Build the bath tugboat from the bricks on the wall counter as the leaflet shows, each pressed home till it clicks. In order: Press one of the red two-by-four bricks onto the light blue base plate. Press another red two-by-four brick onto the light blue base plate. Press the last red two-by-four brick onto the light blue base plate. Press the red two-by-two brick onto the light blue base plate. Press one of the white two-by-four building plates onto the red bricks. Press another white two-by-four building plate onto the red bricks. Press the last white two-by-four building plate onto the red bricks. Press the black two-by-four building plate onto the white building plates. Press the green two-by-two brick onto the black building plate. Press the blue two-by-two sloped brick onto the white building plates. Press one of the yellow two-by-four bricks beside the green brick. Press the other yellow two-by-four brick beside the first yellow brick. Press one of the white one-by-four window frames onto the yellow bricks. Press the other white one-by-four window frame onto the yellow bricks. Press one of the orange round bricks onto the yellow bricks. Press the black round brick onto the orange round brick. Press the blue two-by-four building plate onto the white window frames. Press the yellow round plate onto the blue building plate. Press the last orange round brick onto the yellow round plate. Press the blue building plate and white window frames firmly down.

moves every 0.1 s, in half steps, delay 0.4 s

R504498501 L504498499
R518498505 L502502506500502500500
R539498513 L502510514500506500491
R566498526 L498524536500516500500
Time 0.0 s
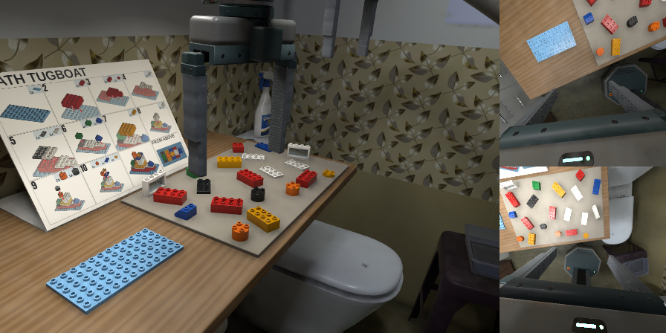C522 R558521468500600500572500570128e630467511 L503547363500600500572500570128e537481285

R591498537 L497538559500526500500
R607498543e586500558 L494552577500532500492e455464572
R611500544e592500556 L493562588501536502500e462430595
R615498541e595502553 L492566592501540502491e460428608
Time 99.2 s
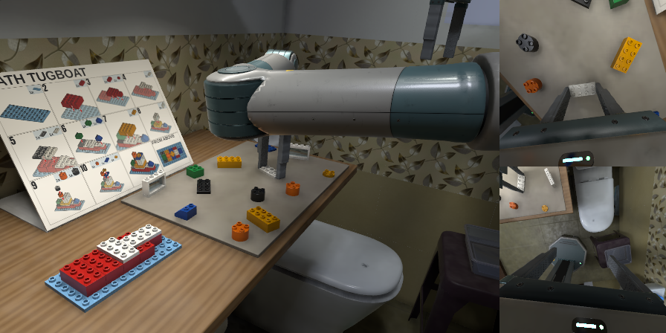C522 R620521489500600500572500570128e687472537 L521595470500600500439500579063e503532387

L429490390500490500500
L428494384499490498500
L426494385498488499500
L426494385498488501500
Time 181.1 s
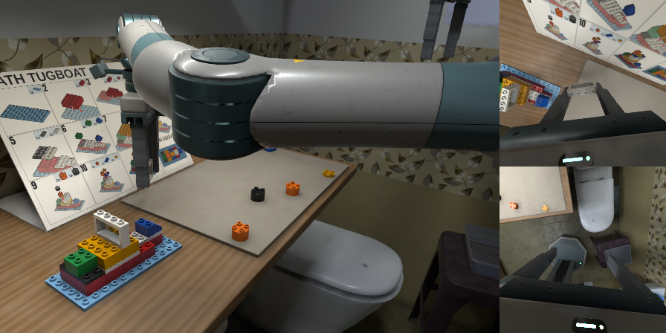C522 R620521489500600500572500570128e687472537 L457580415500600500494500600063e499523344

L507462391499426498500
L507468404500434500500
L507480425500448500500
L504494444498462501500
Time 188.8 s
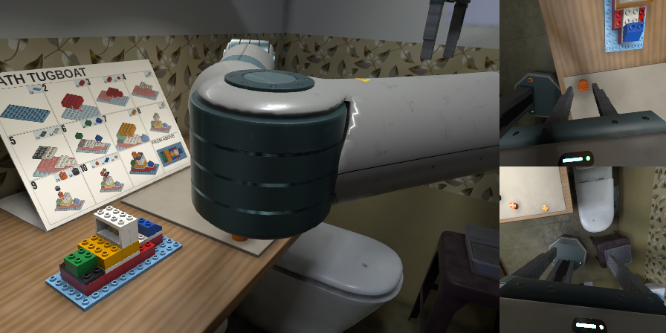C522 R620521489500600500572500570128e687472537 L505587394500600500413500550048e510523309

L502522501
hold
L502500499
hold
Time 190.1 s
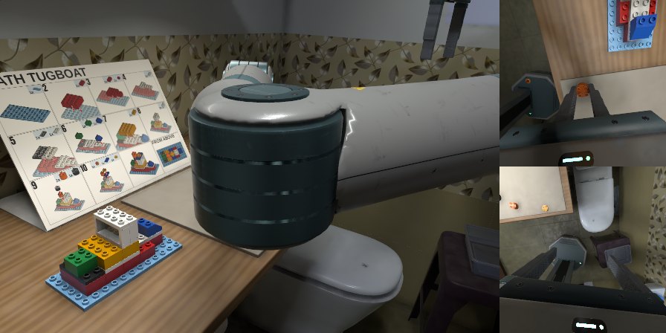C522 R620521489500600500572500570128e687472537 L504595394500600500413500550030e510526309

L414436451
L402444444
L397448443498502501500
L397448443499504502500
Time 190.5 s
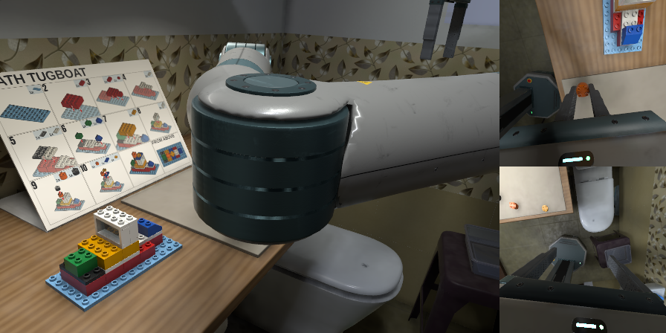C522 R620521489500600500572500570128e687472537 L502586393500600500413500550030e510524308

L397448443
L397448441e497488509
L394446440499502502500e493484517
L400452445
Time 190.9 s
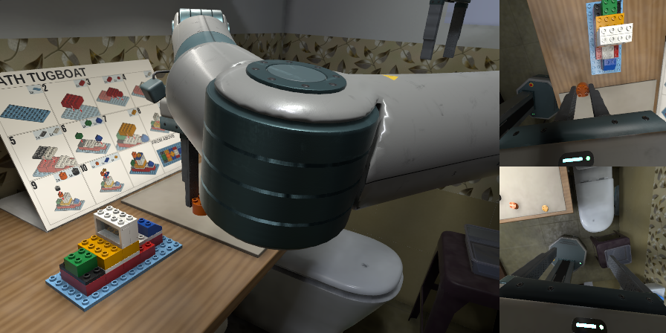C522 R620521489500600500572500570128e687472537 L485576384501600500414501551030e513521304

L410460450499504502500
L430486461
L455520474
L477544486
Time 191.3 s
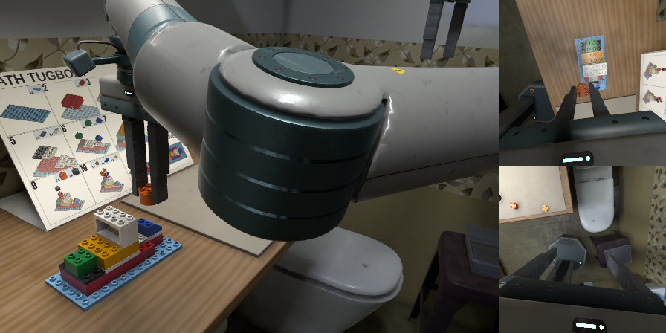C522 R620521489500600500572500570128e687472537 L467567374501600501415501553030e512519304

L492548494
L499534498
L502516499
hold
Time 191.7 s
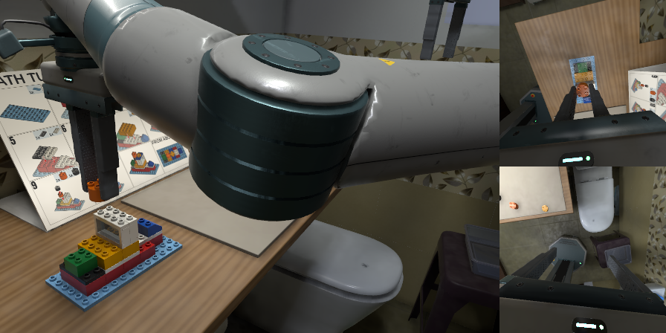C522 R620521489500600500572500570128e687472537 L453564366501600500416501554030e511518307

hold
hold
hold
hold
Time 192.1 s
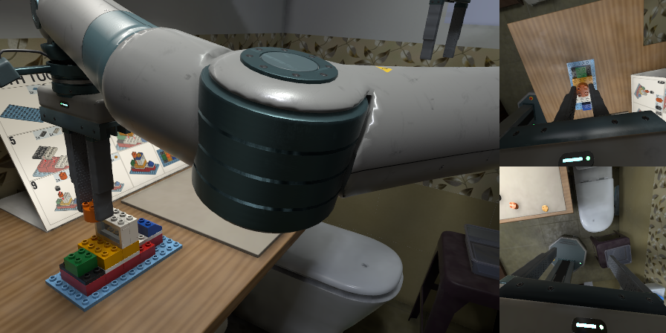C522 R620521489500600500572500570128e687472537 L452571366500600500416500554030e511520307

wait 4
L502498501
L502504499
L502528499
L504552499
L504556499
L504540501
L502522501
L504510501
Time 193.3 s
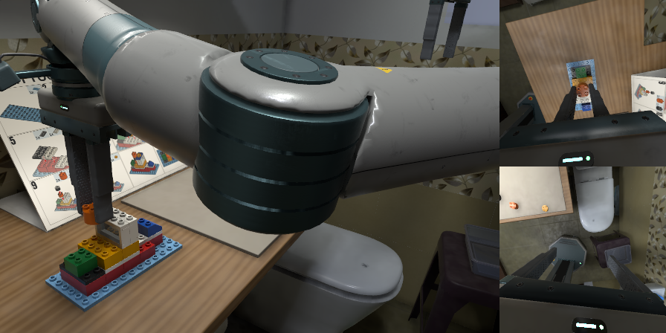C522 R620521489500600500572500570128e687472537 L452573366500600500416500554030e511520306

L504506501
L504506501
L502506499
L502508499
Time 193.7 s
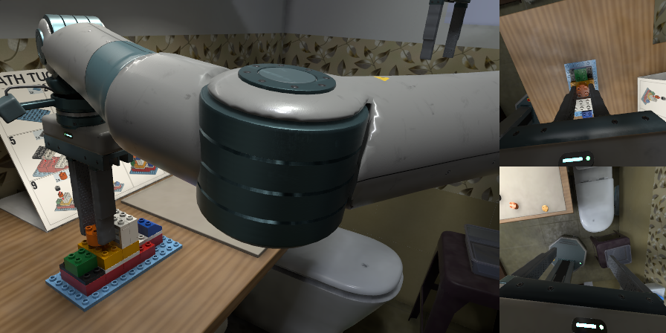C522 R620521489500600500572500570128e687472537 L452581366500600500416500554030e512522306

L502510499
L502516499
L502522499
L502524499
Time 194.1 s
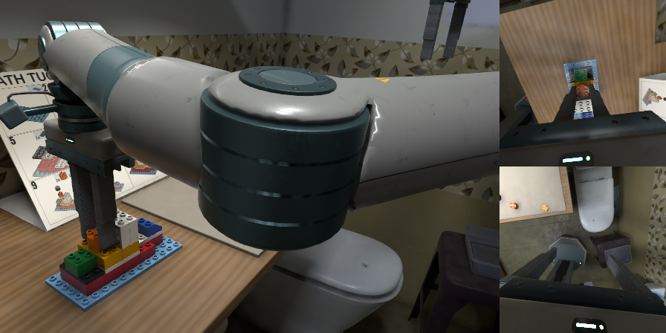C522 R620521489500600500572500570128e687472537 L452583366500600500416500554030e512522305

L502522499
hold
hold
L502520499
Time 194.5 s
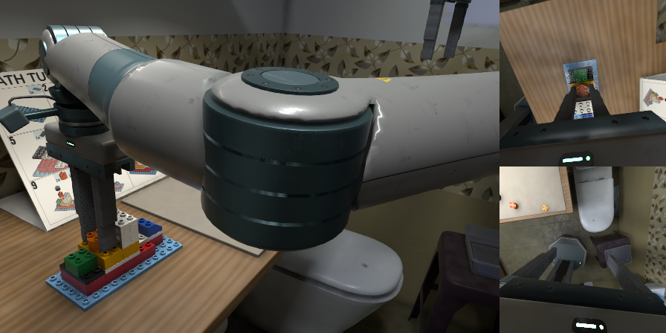C522 R620521489500600500572500570128e687472537 L452584366500600500416500554030e512523305

L502510499
L502500499
L502498499
hold
hold
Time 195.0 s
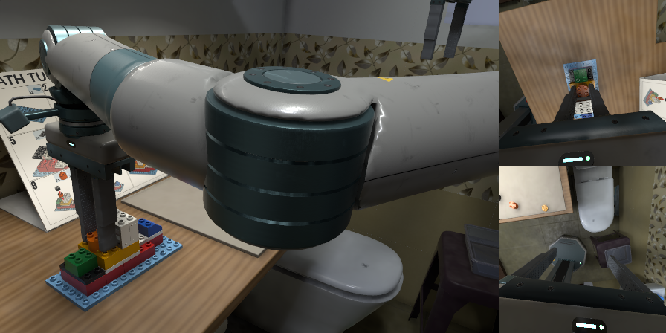C522 R620521489500600500572500570128e687472537 L452584366499600500416499554030e512523305

hold
hold
L504498499500500500512
hold
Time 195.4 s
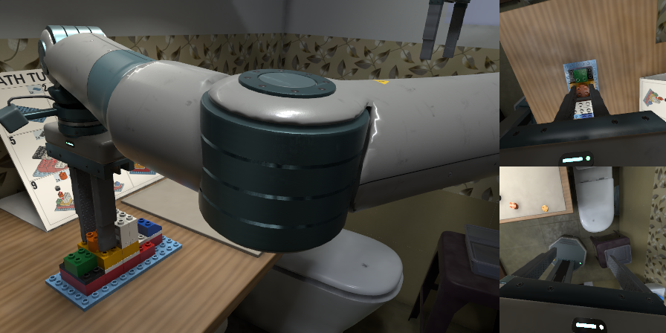C522 R620521489500600500572500570128e687472537 L452584366500600500416500554030e512523305

hold
hold
L502494501
L502484501
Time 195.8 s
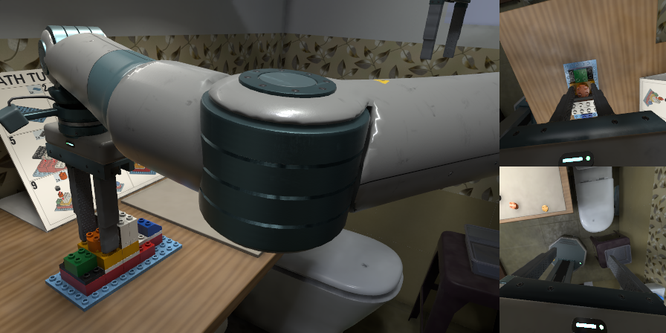C522 R620521489500600500572500570128e687472537 L452584366500600500416500554042e512523305

L502470501
L504448501
L505434503
L514428512
L530438529500498500500
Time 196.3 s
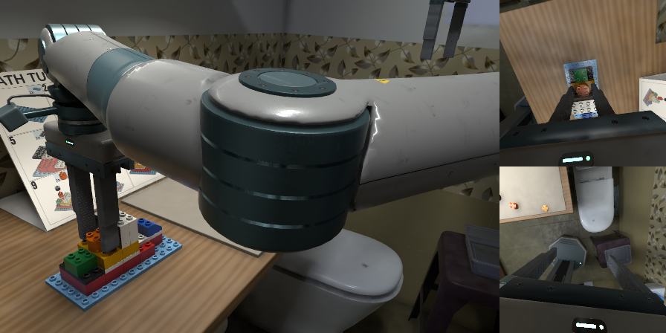C522 R620521489500600500572500570128e687472537 L452583366500600500416500554042e512523305

L552466553500496500500e491492519
L571496577500492500500e490496522
L585516589499492498500e487502527
L590524596500490500503e483506532
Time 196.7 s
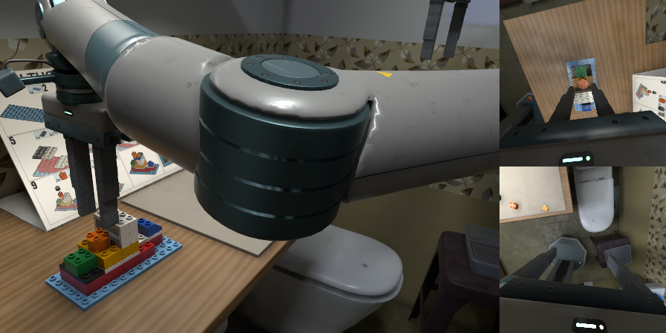C522 R620521489500600500572500570128e687472537 L453572367500600500416499554042e511521306

L590526598500492500500e480508539
L592526598500492500500e478508546
L592526598501492498500
L591526596501490498500
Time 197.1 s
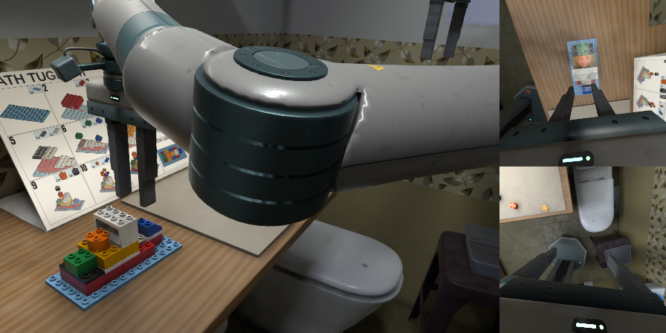C522 R620521489500600500572500570128e687472537 L465572380499600500414500550042e510520309

L590526596501490498500
L590524598502492499500
L590524598502492499500
L590524598502492499503e477512589
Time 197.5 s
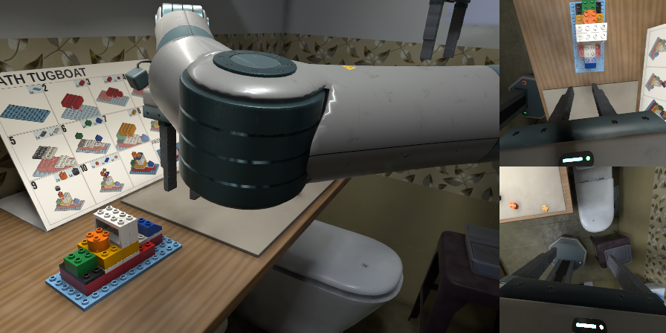C522 R620521489500600500572500570128e687472537 L480577397499600500411499546045e507521316

L587524595500492500500e478508594
L583522588500492500500
L568518574
L552514553502494499500
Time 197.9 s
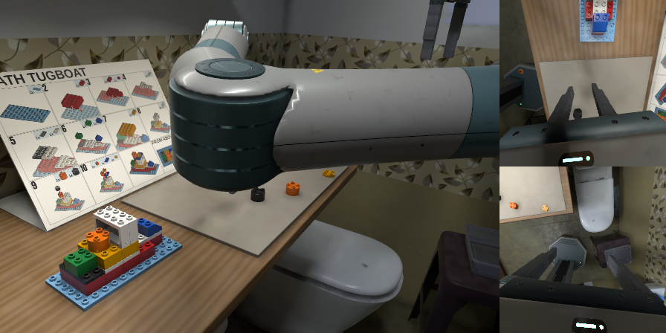C522 R620521489500600500572500570128e687472537 L495581414499600500409499541045e502524328

L533508532
L520504517
L512500511
L509500508
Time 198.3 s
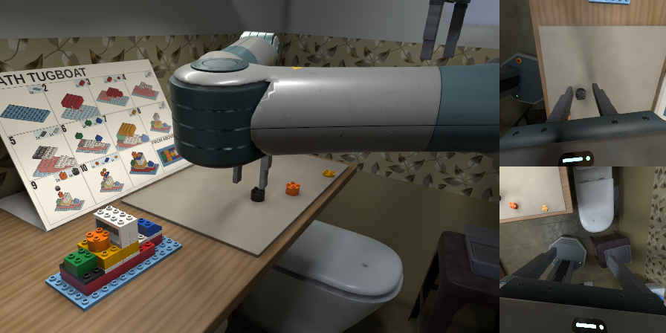C522 R620521489500600500572500570128e687472537 L509585429499600499407499537048e499526344

hold
hold
hold
hold
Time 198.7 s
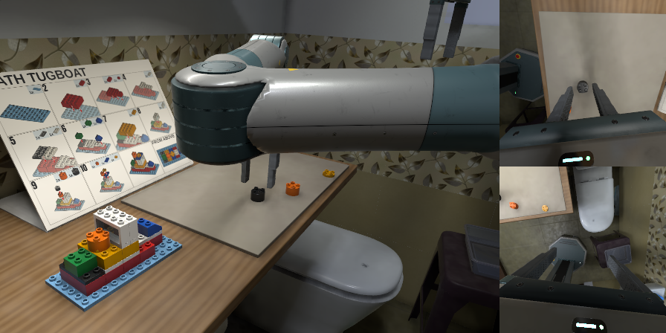C522 R620521489500600500572500570128e687472537 L512587433499600500406499535048e499527349

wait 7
L502518499
L502538499500502500500
L502548499
L502542499
L502524499
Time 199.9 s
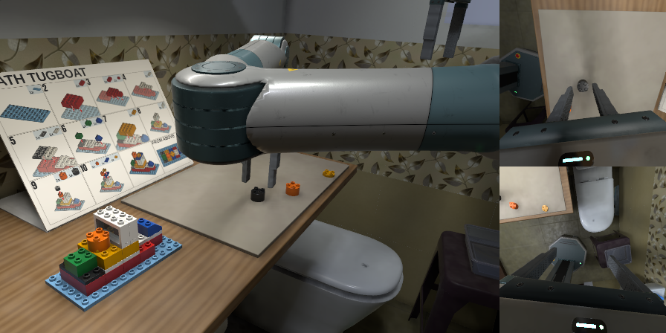C522 R620521489500600500572500570128e687472537 L512587433500600500406499535048e499527349

hold
L502500499
hold
L502498499500500500460
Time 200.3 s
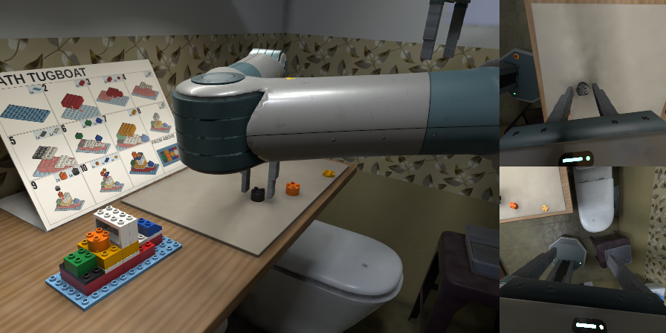C522 R620521489500600500572500570128e687472537 L512594433500600500407500536048e499530349

L502498499500500500460
L502498499500500500460
hold
L502484499
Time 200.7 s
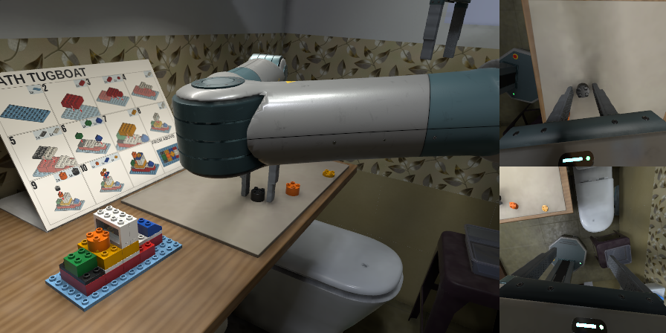C522 R620521489500600500572500570128e687472537 L512595433500600500407500536048e499531349

L501462498
L489442484500502500500
L468440462
L446446437500506500500
L429458417500506500500
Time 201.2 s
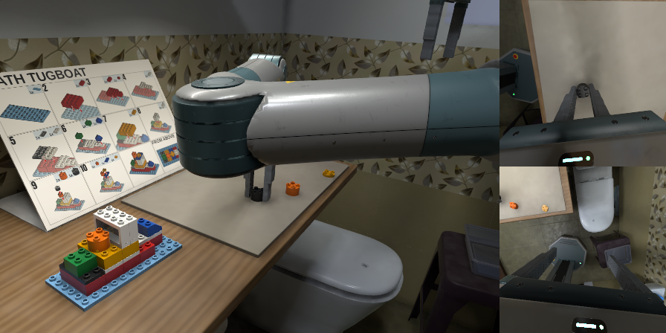C522 R620521489500600500572500570128e687472537 L512595433500600500407500536030e499531349

L419466405500508500500
L416468400500508500500e520478413
L414468401498508501500
L416468402498508501500
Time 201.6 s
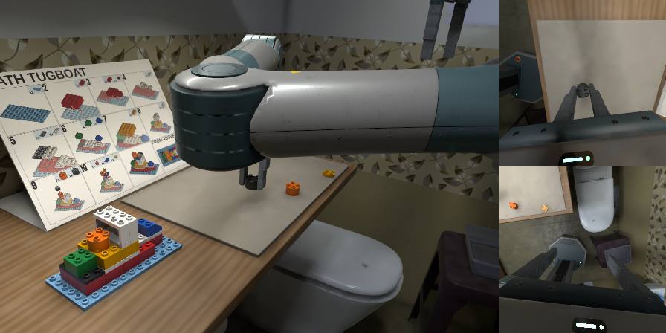C522 R620521489500600500572500570128e687472537 L507585428500600500407500538030e499527343

L414468403498508501500
L414468403499508502500
L414468401499508502500
L416468400499508502500
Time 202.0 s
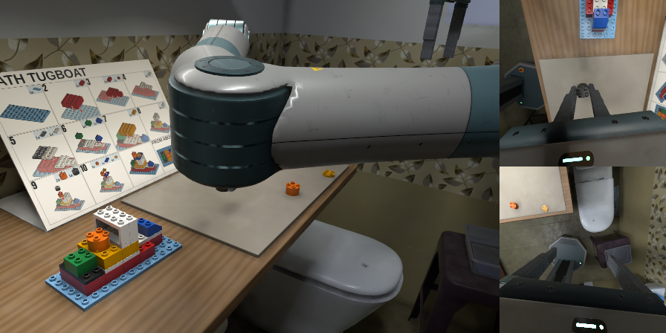C522 R620521489500600500572500570128e687472537 L493580411500600501409500542030e503523327

L416468402501508502500
L416470402500508500500
L417470404498508501500
L420470409499508502500
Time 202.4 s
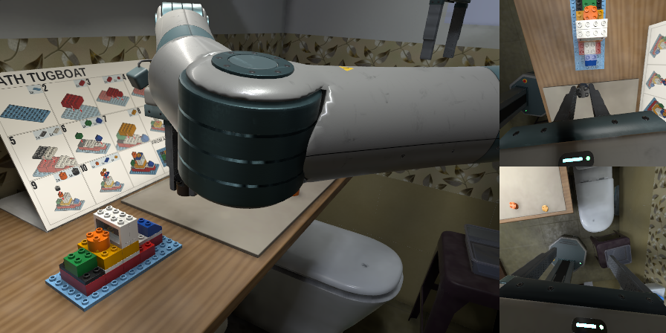C522 R620521489500600500572500570128e687472537 L477575394500600500412500547030e507521316

L435480423499506502500
L455500447499504502500
L474518470
L490528486499502502500e502502499
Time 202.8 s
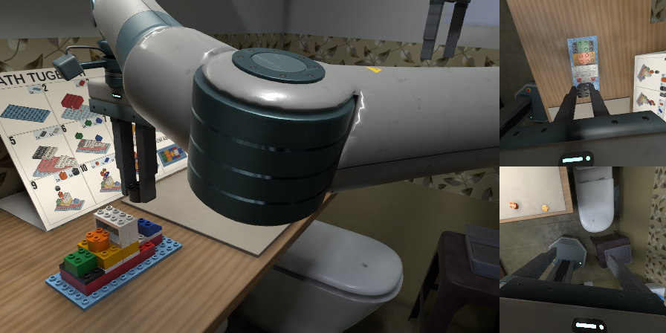C522 R620521489500600500572500570128e687472537 L462570377501600501414500551030e510520309

L499524496e502500499
Le501500502
hold
hold
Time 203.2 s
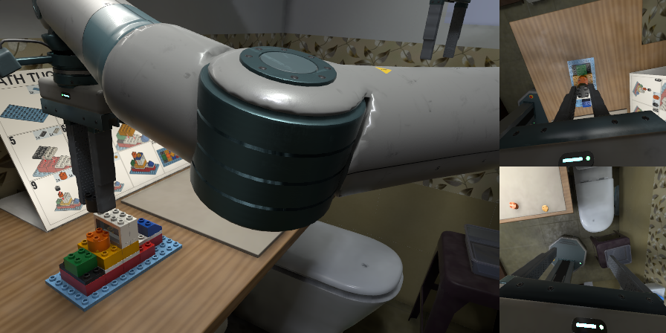C522 R620521489500600500572500570128e687472537 L452569366500600500416500554030e511520307

hold
hold
hold
hold
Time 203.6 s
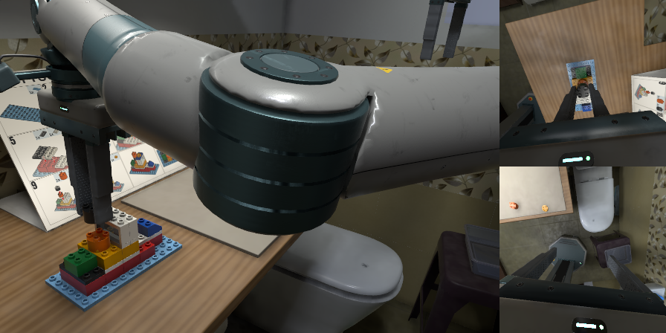C522 R620521489500600500572500570128e687472537 L452572366500600500416500554030e511520306

hold
hold
hold
L504496501
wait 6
L502498499
L501502498
L501518498
L502532499
L504532501
L502520501
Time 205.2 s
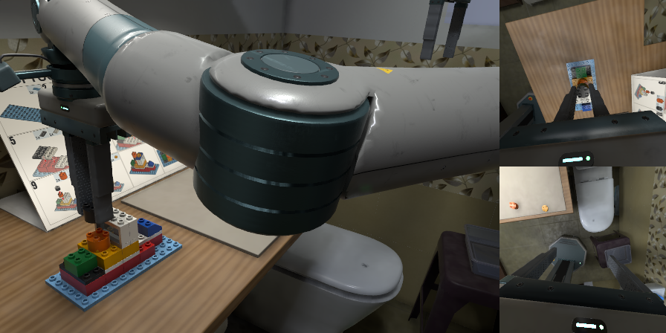C522 R620521489500600500572500570128e687472537 L452572366500600500416500554030e511520306

L504510501
L502504501
L504504501
L502506499
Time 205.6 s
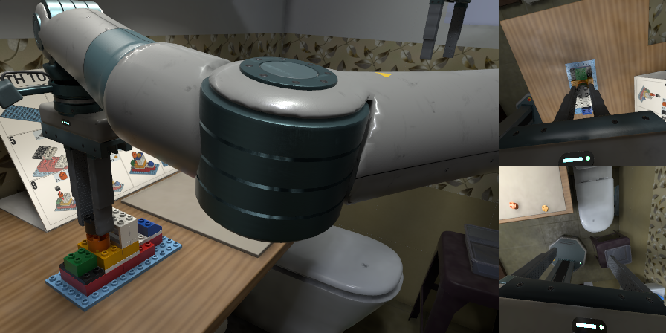C522 R620521489500600500572500570128e687472537 L452577366500600500416500554030e512521306

L502510499
L502516499
L502522499
L502524499
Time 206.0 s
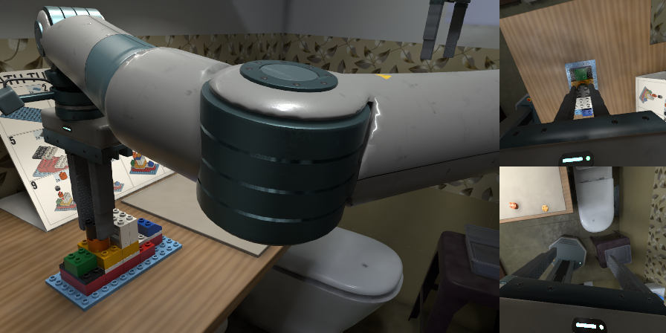C522 R620521489500600500572500570128e687472537 L452579366500600500416500554030e512522306

L504522499
hold
hold
L504520499
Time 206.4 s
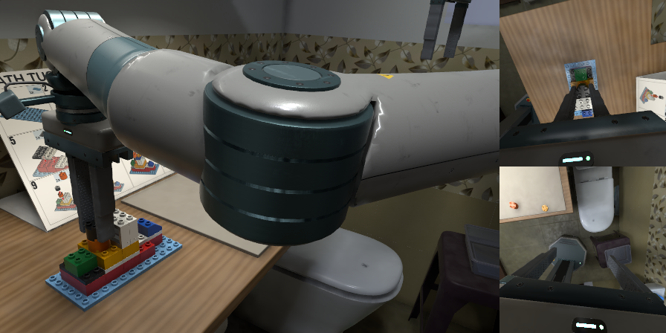C522 R620521489500600500572500570128e687472537 L452580366499600500416499554030e512522306

L504510499
L504500499
L504498499
hold
hold
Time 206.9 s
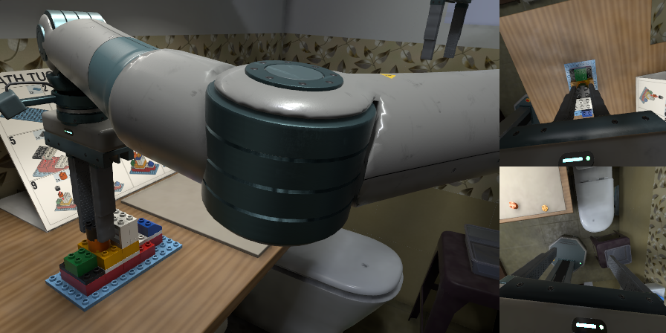C522 R620521489500600500572500570128e687472537 L452580366499600500416499554030e512522305

hold
hold
L502498499499500498512
hold
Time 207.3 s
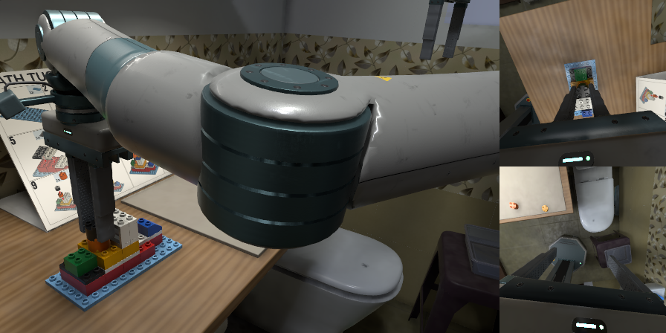C522 R620521489500600500572500570128e687472537 L452580366499600500416499554030e512522305

hold
hold
hold
hold
hold
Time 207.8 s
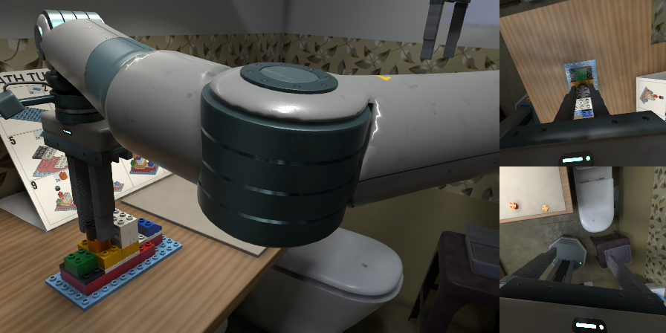C522 R620521489500600500572500570128e687472537 L452580366500600500416500554030e512522306

hold
L504492501
L504472501
L505452503
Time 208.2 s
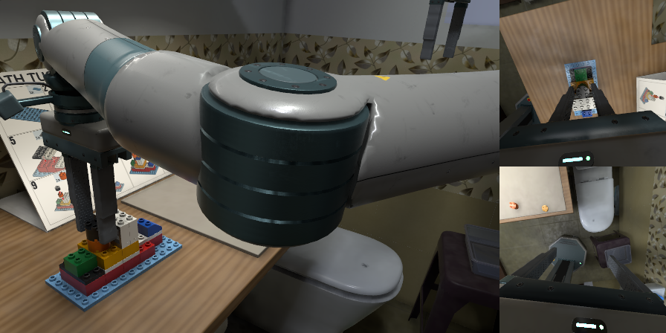C522 R620521489500600500572500570128e687472537 L451580365500600500416500554042e512522306

L509442516
L519446536501502502503
L533468569e482492537
Re496498501 L543490596500504500503e477494549
L551508614500506500500
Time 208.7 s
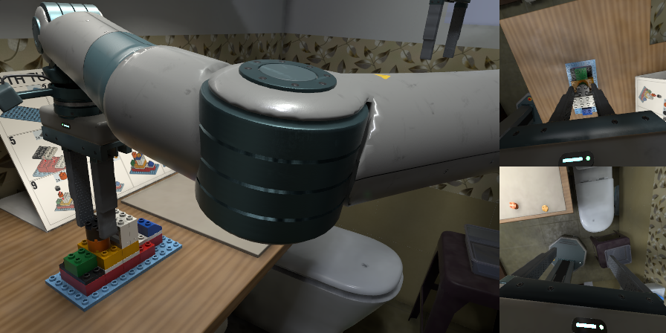C522 R620521489500600500572500570128e687472537 L452577366500600500416500554042e511521306

L555514619500506500503
L555514619500506500500
L555512619
L555510619500504500500
